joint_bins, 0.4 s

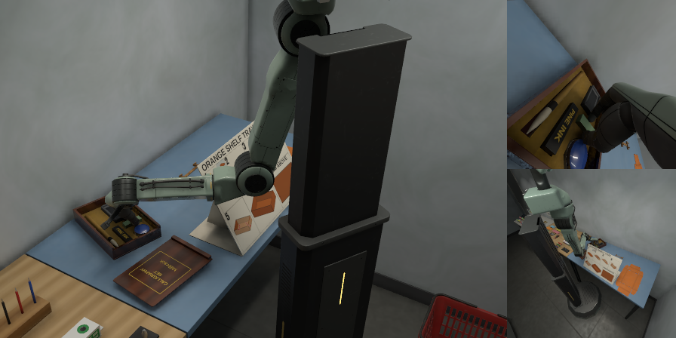R joints -67 9 81 -46 -82 49, 405 361 37, 15 -39 -91, 97 24 6, 10, tips 19 36 148, 21 77 150, 8 54 76, -13 52 67. Torso joints 830. Base. Camera -955 699 1093, 73 -41 -54, -48 -88 2

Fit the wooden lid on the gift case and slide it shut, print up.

127 131 145 128 106 121 23 129 128 128 128 128 128 128 127 131 128 127 132 128 128 128 128
